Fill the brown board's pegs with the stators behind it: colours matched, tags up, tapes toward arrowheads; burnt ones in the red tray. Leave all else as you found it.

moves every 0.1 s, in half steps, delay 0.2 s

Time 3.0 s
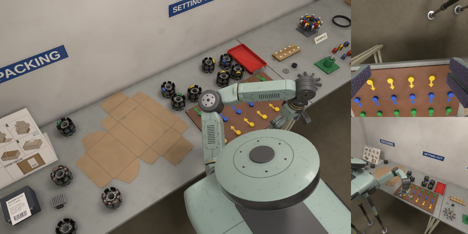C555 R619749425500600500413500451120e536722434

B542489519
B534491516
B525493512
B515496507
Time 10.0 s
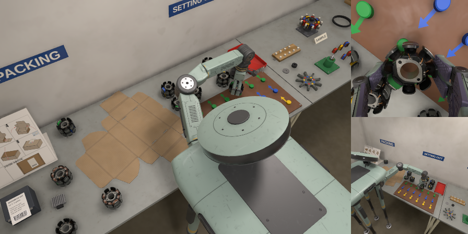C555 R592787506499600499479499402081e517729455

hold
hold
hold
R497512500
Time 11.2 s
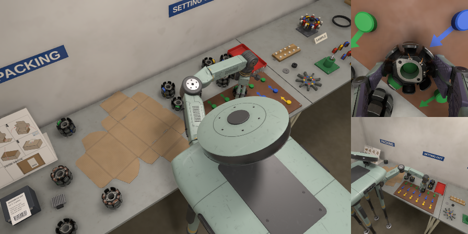C555 R594795507500600500482500402082e519733456

hold
hold
hold
hold
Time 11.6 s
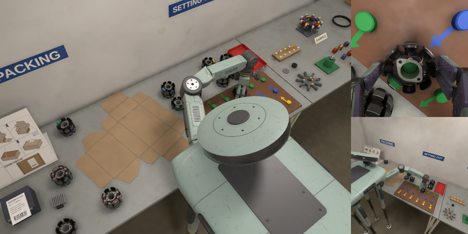C555 R594795507500600500482500402093e519733456

R500490500
R500472500
R497452503
R492438509
R475442526
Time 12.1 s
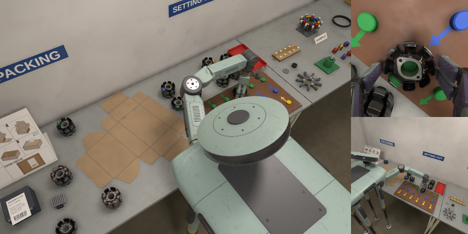C555 R594793507500600500482500402093e519732456

R454456553
R432480576500498500500
R418498590
R428506580
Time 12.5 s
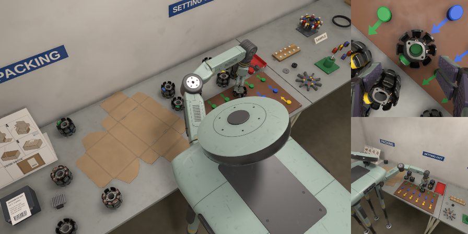C555 R589781513500600500482500402093e520727455

R449510559501498501500
R472508532
R487504513
hold
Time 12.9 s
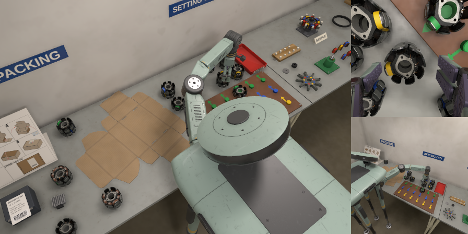C555 R574781530500600500483500401093e522731456

hold
hold
hold
R500520500
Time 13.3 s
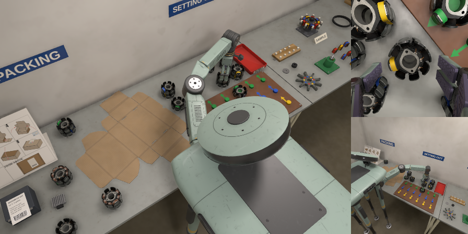C555 R573782531500600500483500401093e522731456

R501538499
R500542500
R501534501
R501518499
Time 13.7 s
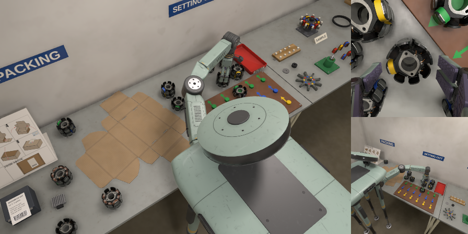C555 R573787531500600500483500401093e521733457

R500506500
hold
hold
R503500500500500500479
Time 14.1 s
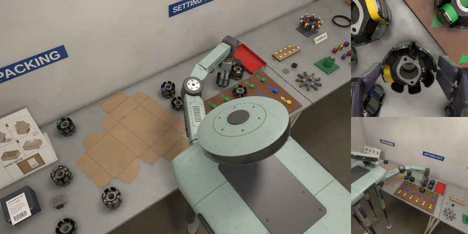C555 R573790531500600500483500401093e520734457

hold
R500500500
hold
hold
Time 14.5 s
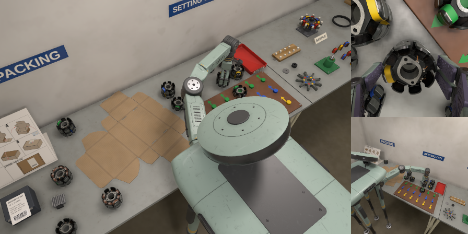C555 R573790531500600500483500401084e521734457

hold
hold
hold
R500498500
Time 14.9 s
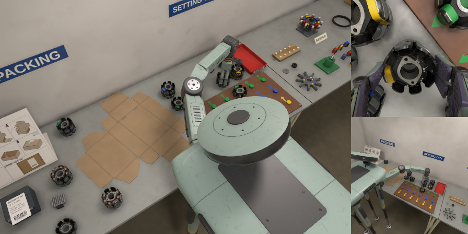C555 R573790531500600500483500401081e521734457

R500482497
R503460491
R512444467500494500500
R523440439500488500500
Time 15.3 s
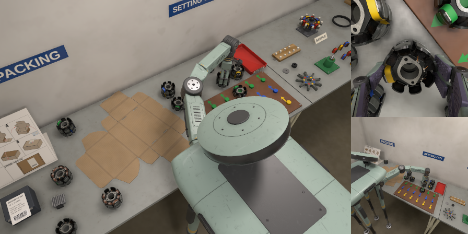C555 R573788530500600500483500401081e520733457

R534456410500484500500
R544472386499480499500
R546486372497478500500
R546490369497478500500
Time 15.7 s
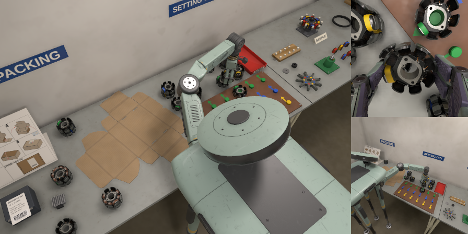C555 R577778519500600501491501400081e514726454

R546496372497478500500e480488489
R548500373497478500500e487500496
R546510372499478499500
R546520372499478499500e504508504
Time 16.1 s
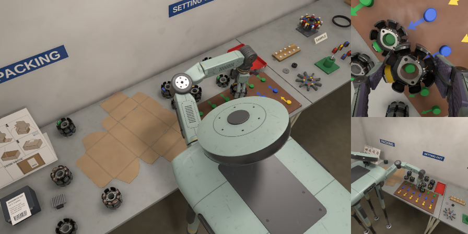C555 R589777488500600501509501400081e507721450

R545538376497478500500e516528515
R545552385497480500500e526526517
R531546416499486499500
R519530446499492499500
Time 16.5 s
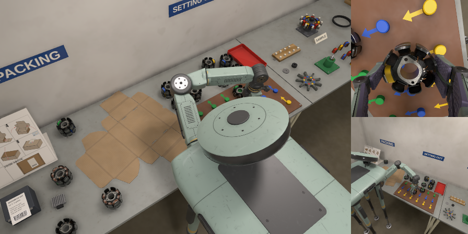C555 R597782464500600501524501403081e508723451

R511514474499496499500
R504504493
hold
hold
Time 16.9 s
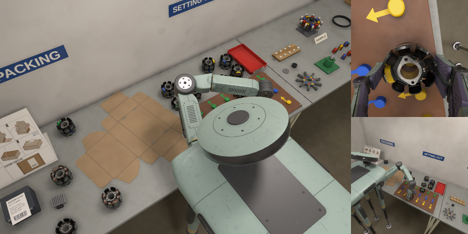C555 R602789451500600500531500405081e512725453

R503510500
R504524499
R503528500
R500522500
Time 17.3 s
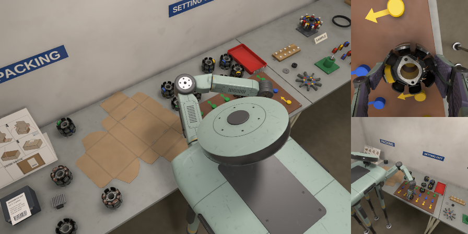C555 R603790451500600500531500405081e512725453

R500512500
hold
hold
R500500500500500500512
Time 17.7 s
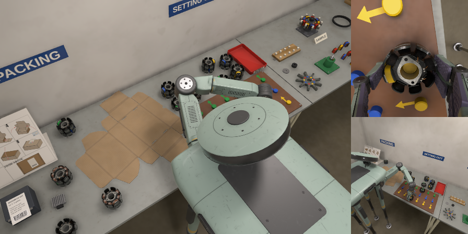C555 R603795451500600500531500405081e513727454

hold
hold
hold
hold
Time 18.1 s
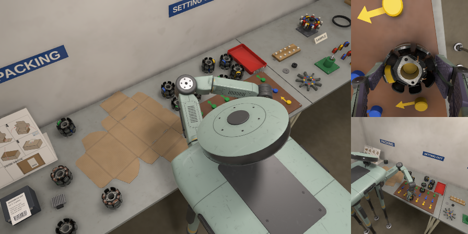C555 R603795451500600501531501405090e513727454

hold
R500490500
R500472500
R490452496
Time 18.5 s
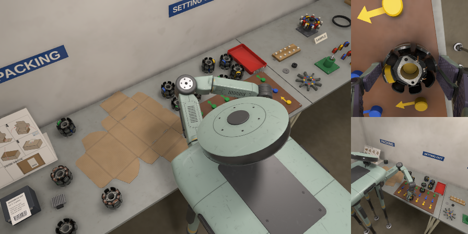C555 R603794451500600500531500405093e513727453

R470438491
R442442482
R409460473
R388478466499498501500
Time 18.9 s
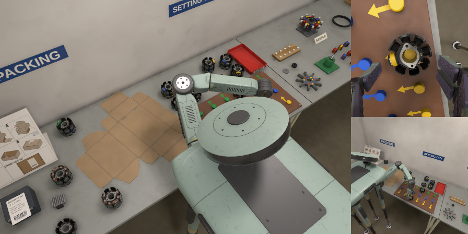C555 R597783449500600501531501405093e506721450

R381490462
R378494462e382522432
R376496464e384530421
R378496479e390536412
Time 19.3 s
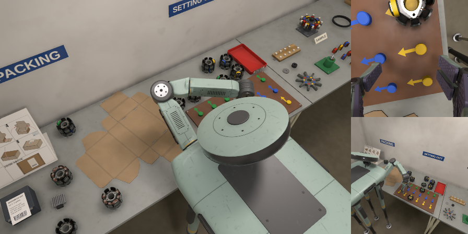C555 R571779441501600501532501405093e481722436

R387496504
R380498520
R372498520e423518381
R360496506499498501500e429512358
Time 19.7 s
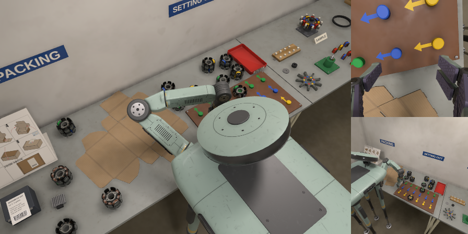C555 R545778440501600500532500405093e459731416

R350496491e440510338
R347498474e455516328
R345498456e475508314
R355500437e503484305
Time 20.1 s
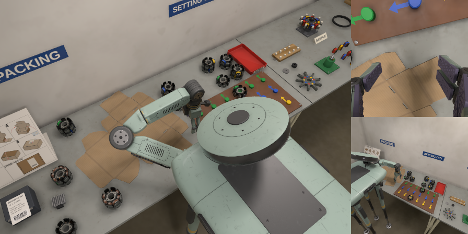C555 R518777440501600500533500405093e448733391

R367500424e528470307
R381500415e544482325
R401500412e556488348
R410500418499498501500e556500376
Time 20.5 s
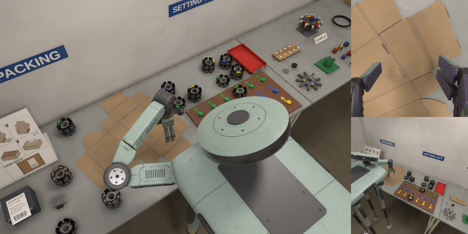C555 R488777425501600500533500405093e447732350

R404500429e557492402
R396502446e543498433
R385502458e533492454
R379504461e526486470
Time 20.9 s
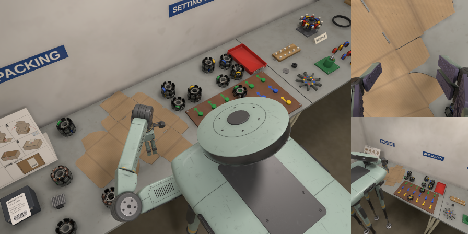C555 R464777407501600500533500406093e462732318

R374504461e515494481
R375504462e503506494
R376506464500498503500e494514503
R376506464
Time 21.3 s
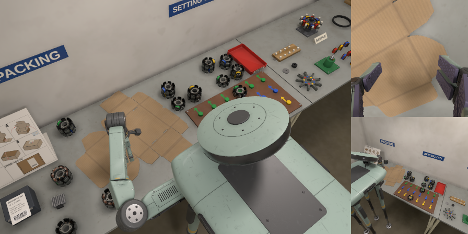C555 R438778399501600500533500406093e465731314

R375506462
R375506462
R375506465
R374508464
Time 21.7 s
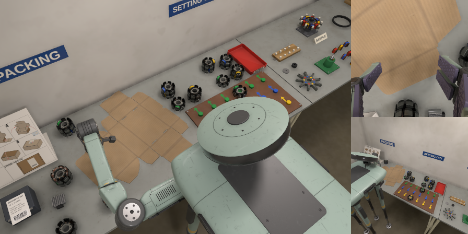C555 R411779390501600500534500406093e462734317

R374508464499498501500
R378508465
R384508468
R402510472
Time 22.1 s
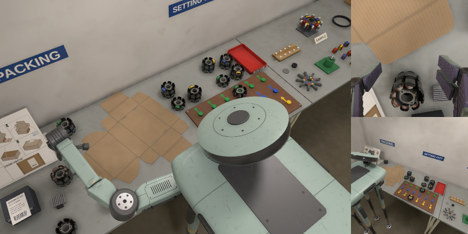C555 R384780382501600500535500406093e455735328

R429510481
R460508492
R484504499
hold
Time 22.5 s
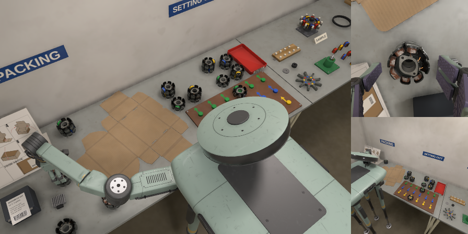C555 R369781377501600500535500406093e449736340

hold
hold
R500520500
R499538499
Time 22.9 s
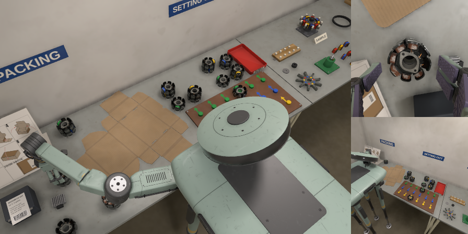C555 R369782377500600500535500406093e449736340

R499542499
R500534500
R500518500
hold
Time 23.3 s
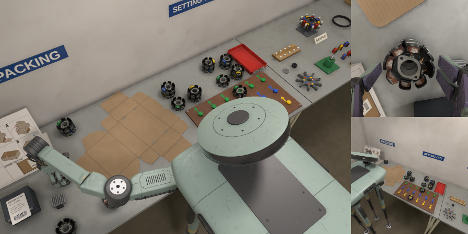C555 R368790377500600500535500406093e449740339

R500500500
hold
R500500500500500500479
hold
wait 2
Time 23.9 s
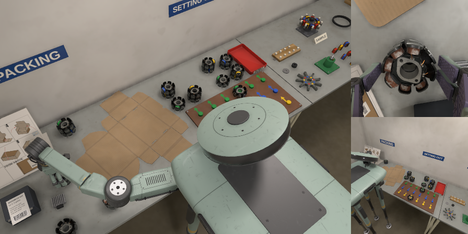C555 R368790377500600500535500406091e449740338

hold
hold
hold
hold
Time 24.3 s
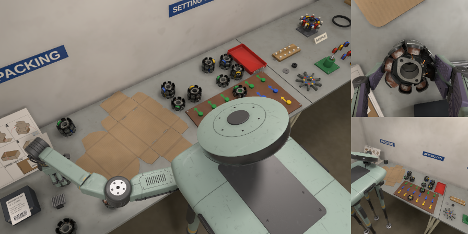C555 R368790377500600500535500406082e449740338

R500498500
R500482500
R503462503
R517444517501498501500
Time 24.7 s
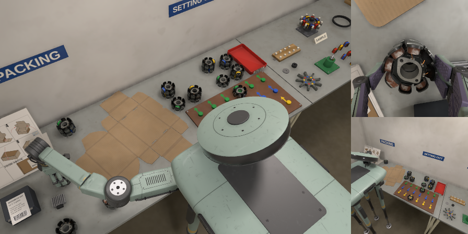C555 R368790377500600500535500406081e449740339

R536438535501494501500
R560454559500490500500
R580474578500486500500
R592488589500486497500
